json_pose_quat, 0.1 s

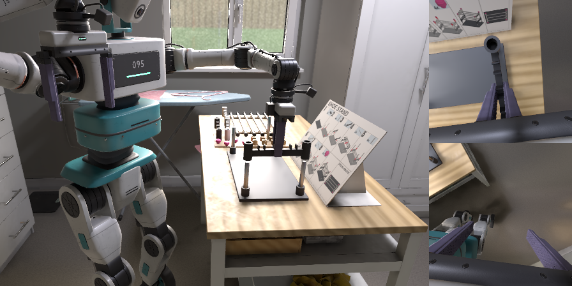R 260 -280 365, 0 0 -100, 0 -100 0, 128. L 557 179 171, 0 1 -100, 59 -81 -1, 15. Base. Camera 874 -697 553, -50 79 -36, 84 54 2
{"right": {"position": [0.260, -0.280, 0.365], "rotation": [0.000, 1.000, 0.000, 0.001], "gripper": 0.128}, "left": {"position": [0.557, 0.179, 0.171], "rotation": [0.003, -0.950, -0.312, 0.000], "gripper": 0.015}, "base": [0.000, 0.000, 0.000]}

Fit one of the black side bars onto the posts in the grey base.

{"left": {"position": [0.557, 0.180, 0.166], "gripper": 0.000}}
